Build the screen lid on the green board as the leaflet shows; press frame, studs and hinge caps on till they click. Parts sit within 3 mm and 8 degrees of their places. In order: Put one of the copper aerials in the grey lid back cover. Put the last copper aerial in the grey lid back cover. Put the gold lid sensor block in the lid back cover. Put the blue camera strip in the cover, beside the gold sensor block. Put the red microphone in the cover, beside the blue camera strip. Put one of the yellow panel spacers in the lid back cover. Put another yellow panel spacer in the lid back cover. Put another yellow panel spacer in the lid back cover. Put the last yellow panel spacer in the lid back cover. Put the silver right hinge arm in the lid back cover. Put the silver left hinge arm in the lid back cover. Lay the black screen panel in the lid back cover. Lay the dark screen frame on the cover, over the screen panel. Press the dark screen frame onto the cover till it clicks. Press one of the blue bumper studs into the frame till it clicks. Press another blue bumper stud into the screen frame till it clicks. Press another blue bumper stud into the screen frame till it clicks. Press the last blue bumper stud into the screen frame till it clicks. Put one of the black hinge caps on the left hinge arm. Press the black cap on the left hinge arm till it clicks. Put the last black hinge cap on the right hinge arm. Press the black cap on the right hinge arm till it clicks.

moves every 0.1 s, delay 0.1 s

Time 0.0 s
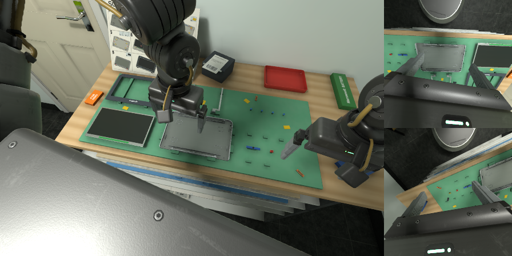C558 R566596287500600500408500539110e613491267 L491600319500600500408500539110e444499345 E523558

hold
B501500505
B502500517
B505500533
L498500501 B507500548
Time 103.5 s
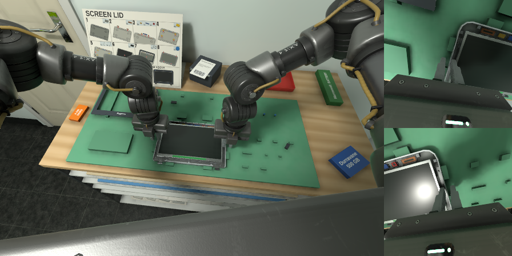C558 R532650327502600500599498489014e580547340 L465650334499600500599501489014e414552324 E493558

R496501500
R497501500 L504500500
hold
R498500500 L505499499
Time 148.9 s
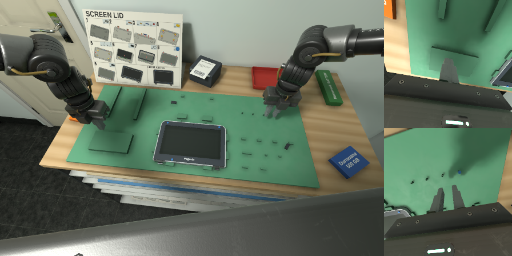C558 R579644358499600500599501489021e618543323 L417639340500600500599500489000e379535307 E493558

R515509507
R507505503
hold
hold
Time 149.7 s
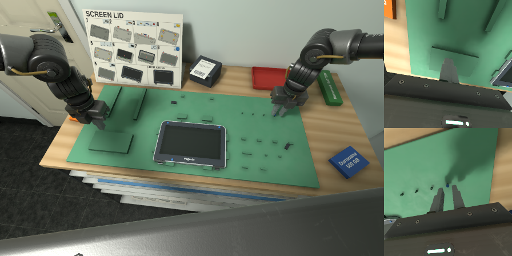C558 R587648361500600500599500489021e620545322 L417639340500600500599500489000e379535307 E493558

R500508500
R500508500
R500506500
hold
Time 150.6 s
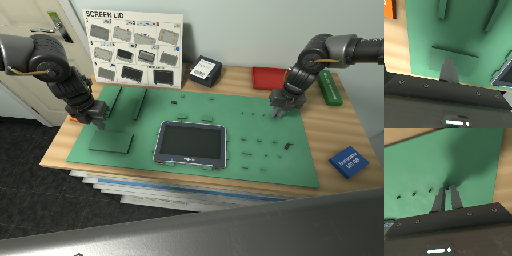C558 R587652361500600500599500489008e619547323 L417639340500600500599500489000e379535307 E493558

hold
hold
R500493500
R499487499
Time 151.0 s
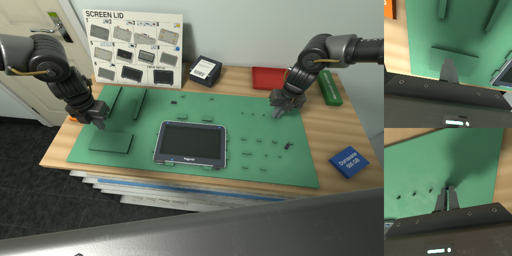C558 R587651361500600500599500489006e619547323 L417639340500600500599500489000e379535307 E493558

R496485497
R492487494
R485488489
R476491484e494492504
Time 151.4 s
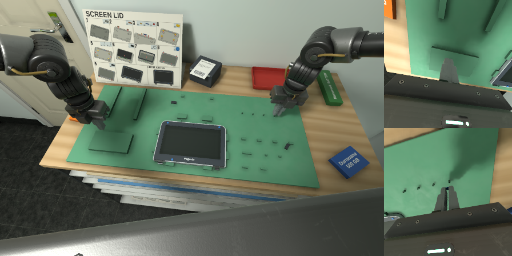C558 R584645360500600500599500488006e620544322 L417639340500600500599500489000e379535307 E493558

R467495477
R460498472
R455500467
R452500466
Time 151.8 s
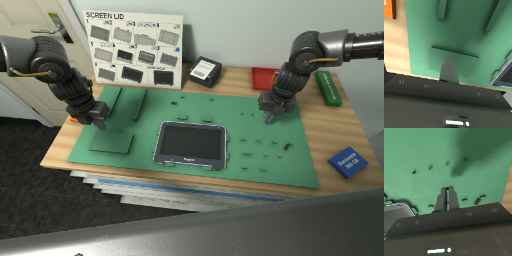C558 R570644350500600501599500488006e617543324 L417640340500600500599500489000e379535307 E493558

R451500465e465503519
R451500465e460501520
R451500465
R450500465
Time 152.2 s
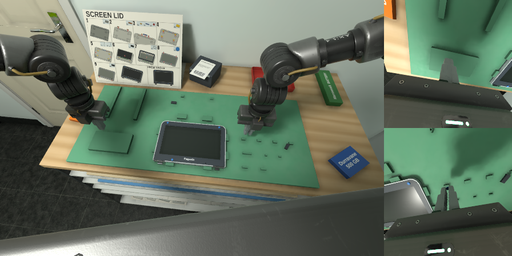C558 R549644335500600501599500489006e603544332 L417639340500600500599500489000e379535307 E493558

R451500465
R452500465
R454500467e438504511
R457501470e441503506
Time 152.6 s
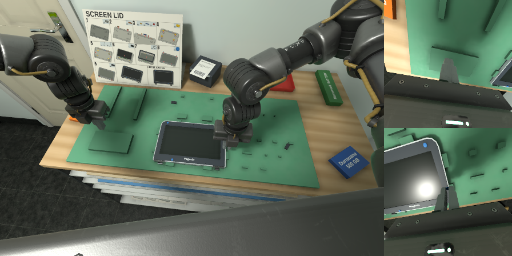C558 R528644320500600500599500489006e581546339 L417639340500600500599500489000e379535307 E493558

R464506475
R473512479
R482511487
R489509492
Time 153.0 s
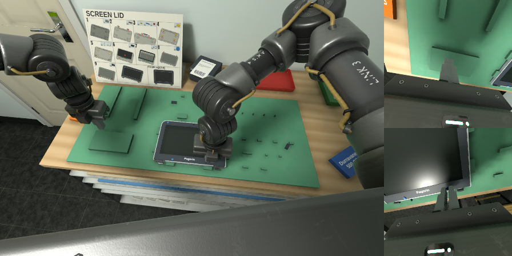C558 R514647310500600500599500489006e559549341 L417639340500600500599500489000e379535307 E493558

R495504496
hold
hold
hold
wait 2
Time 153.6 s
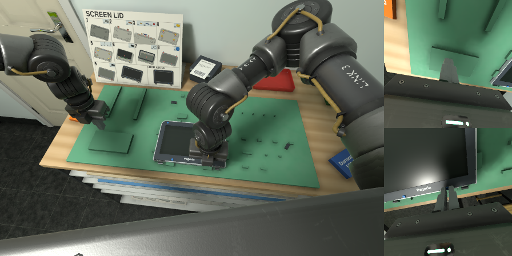C558 R511648309500600500599500489006e555552341 L417639340500600500599500489000e379535307 E493558

hold
hold
hold
R500501500
R501502500
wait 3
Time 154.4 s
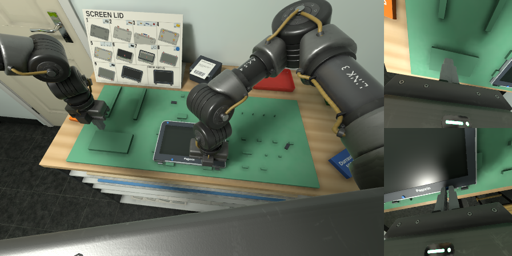C558 R512649309500600500599500489006e555553341 L417639340500600500599500489000e379535307 E493558

hold
hold
hold
hold
R499499499
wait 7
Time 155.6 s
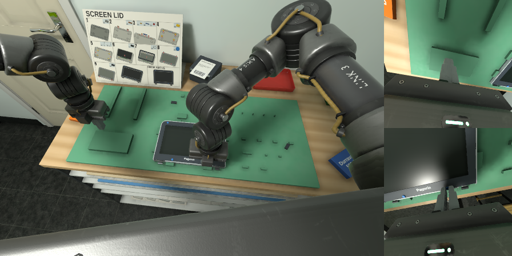C558 R511649309500600500599500489006e555552341 L417639340500600500599500489000e379535307 E493558

hold
R501501500
R501503500
R500503500
R500502500
R500501500
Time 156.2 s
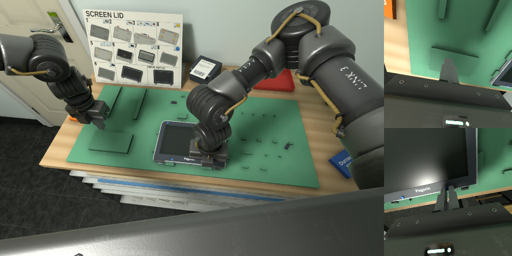C558 R511650309500600500599500489006e555553341 L417639340500600500599500489000e379535307 E493558

hold
hold
R500502500
R500504500
R500505499
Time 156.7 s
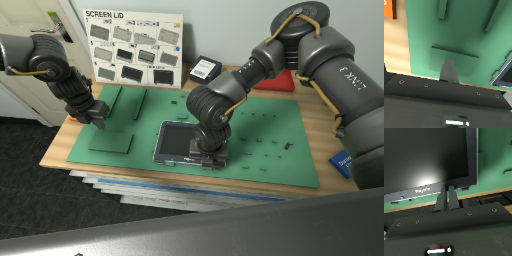C558 R511650309500600500599500489006e555554341 L417639340500600500599500489000e379535307 E493558

R500506499
hold
R500506500
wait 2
R500503500
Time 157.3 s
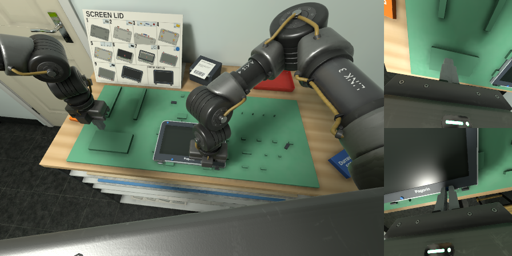C558 R511651309500600501599500489006e555554341 L417639340500600500599500489000e379535308 E493558

R500501500499500500510
R500500500499500500508
hold
hold
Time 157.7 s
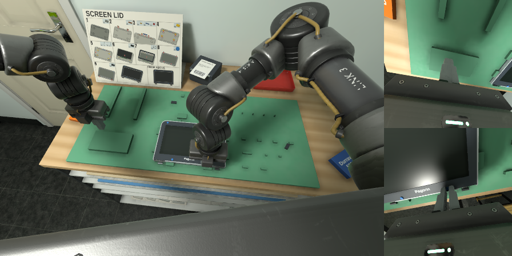C558 R511650309500600500599500489014e555554341 L417639340500600500599500489000e379535307 E493558

hold
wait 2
R500494500
R500487500
R500484500
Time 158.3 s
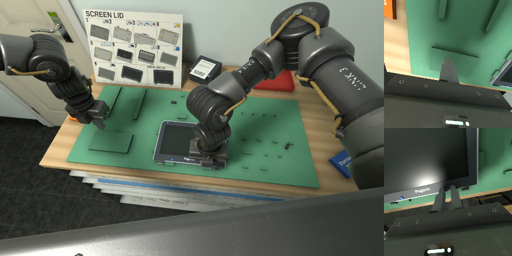C558 R511650309500600500599500489014e555554341 L417639340500600500599500489000e379535307 E493558

R501486499
R501492499
R500497500
hold
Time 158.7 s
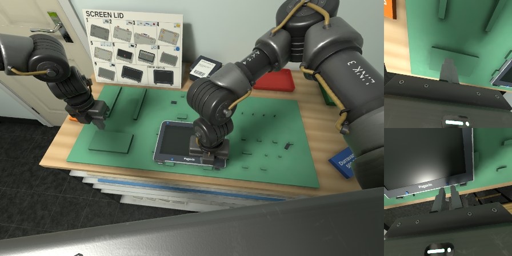C558 R512644309500600500599500489014e556549341 L417639340500600500599500489000e379535307 E493558

hold
B500500496
B500500484
B500500473
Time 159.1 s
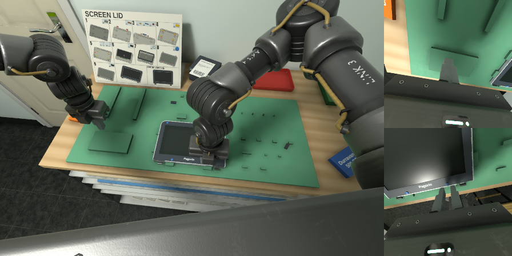C558 R512644309500600500599500489014e555549341 L417639340500600500599500489000e379535307 E493558

L502500501 B500500473
B500500485
hold
L497500498
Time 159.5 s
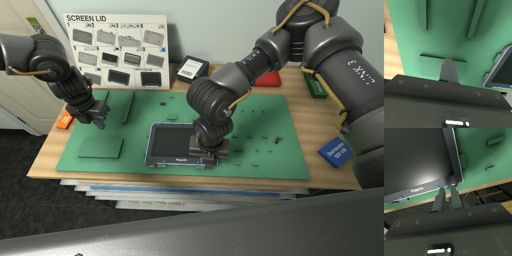C558 R511644308499600500599500489014e554549341 L417639340500600500599500489000e378535307 E493558

hold
hold
hold
R506494502 L505500503500500500536
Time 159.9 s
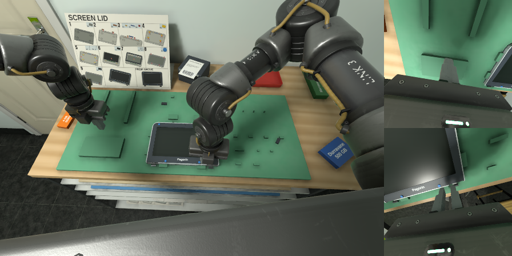C558 R512644308500600500599500489014e556549341 L417639340500600500599500489000e379535307 E493558

R511489503 L508501506
R520488505500499500500 L514503511
R530490509500498500500 L522505516500499500500
R543494512500498500500 L532506523
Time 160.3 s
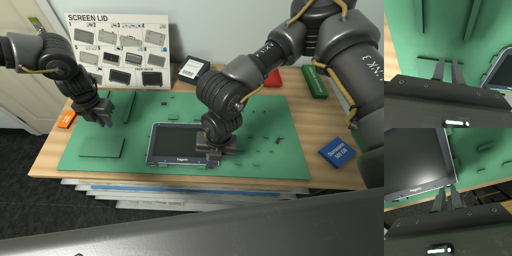C558 R518640310500600500599500490014e562545341 L422640344500600500599500489025e383536310 E493558

R552499515500498500500 L540507529500499501500
R555501516500498500500 L545506533
R554500515500497500500e565496483 L547506534500499500500
R546500512 L547504535
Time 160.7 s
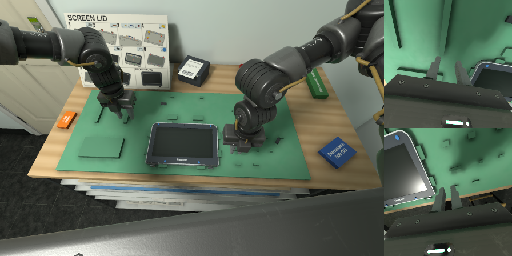C558 R539639316500600500600500493014e586544338 L438643356499600499600501491036e399540318 E493558

R535500510500498500500 L546501534501498500500
R524500507 L544500533
R515499504 L541501531
L534508527501499500500
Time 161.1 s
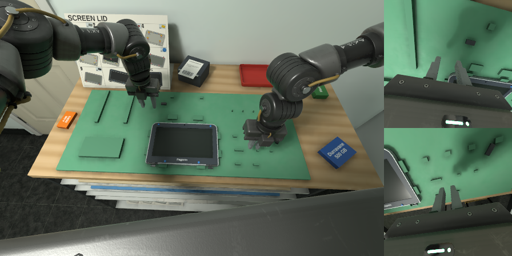C558 R553639320499600500600501495014e606543331 L458644370499600499600501493036e423545325 E493558

R501500501 L526515521
L516515514
L509510508
L504504504
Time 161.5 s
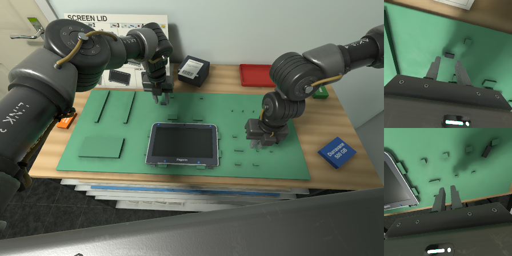C558 R554639320500600500600500495014e607543330 L468649378500600500600500494036e444554325 E493558

hold
hold
hold
L499506500
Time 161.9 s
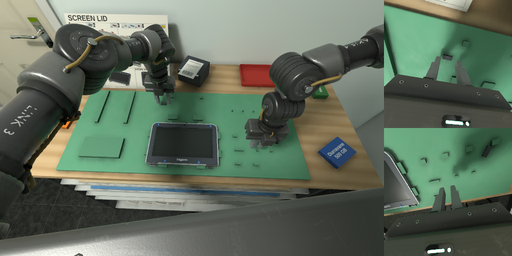C558 R554639320500600500600500495014e607543330 L469649379499600500600501493036e447556324 E493558

L499510500
L500510499
L500506500
L500503500
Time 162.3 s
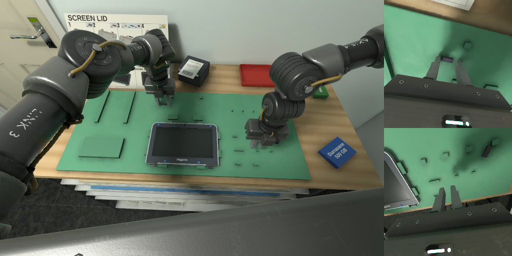C558 R554639320500600500600500495014e607543330 L469653379499600500600501494036e448558324 E493558

hold
hold
L500500500500500500478
hold
hold
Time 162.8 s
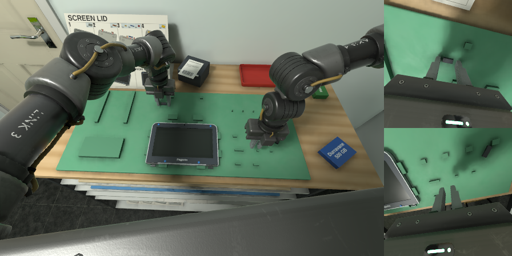C558 R554639320500600500600500495014e607543330 L469653379499600500600501493030e448559324 E493558

hold
hold
hold
L500491500
L500483499
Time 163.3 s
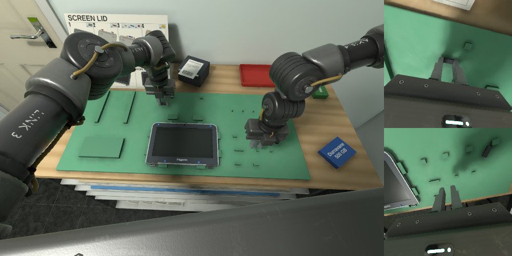C558 R554639320500600500600500495014e607543330 L469653379499600500600501493023e449559324 E493558

L499481495
L498484488
L498487478
L498490468
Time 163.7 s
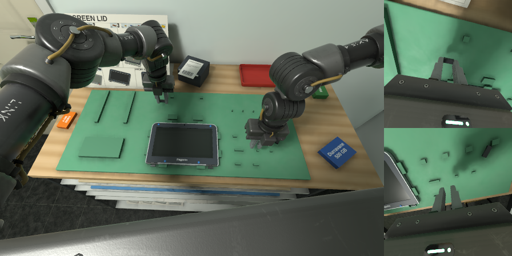C558 R554639320500600500600500495014e607543330 L468646375499600501600501493023e442552325 E493558

L498494456499499499500
L497498445
L497499439
L497500437
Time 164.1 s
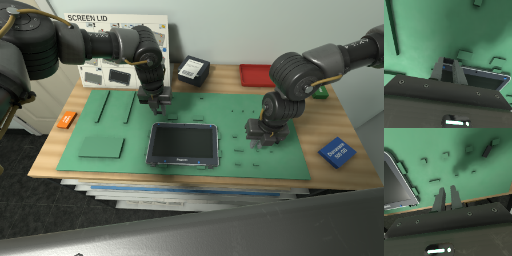C558 R554639320500600500600500495014e608543330 L467644356500600501600500494023e425546325 E493558

L497500437
L497501435499499500500
L497501437
L496502441
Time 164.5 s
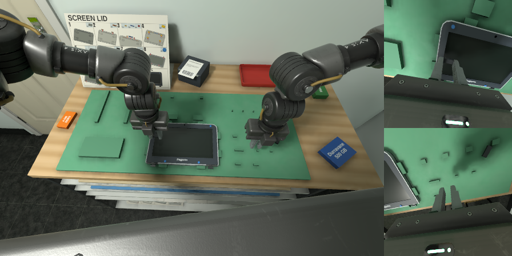C558 R554639320500600500600500495014e608543330 L466644329500600501600500495023e413547323 E493558

L497509451
L498517460
L499516473
L500511483
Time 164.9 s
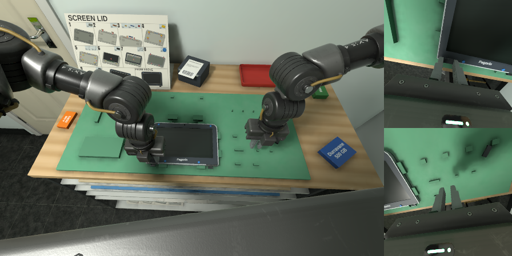C558 R554639320500600500600500495014e608543330 L465648310500600500600500495023e412552323 E493558

L500505492
hold
hold
hold
L500502501500499500500
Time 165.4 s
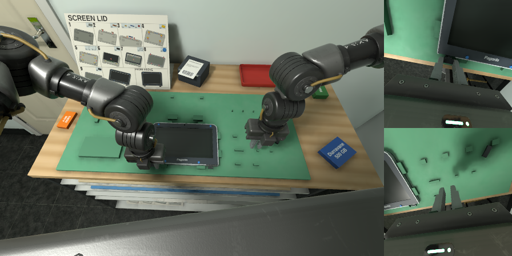C558 R554639320500600500600500495014e607543330 L465650307500600500600500495023e413555323 E493558

L499503502
L499502501
hold
hold
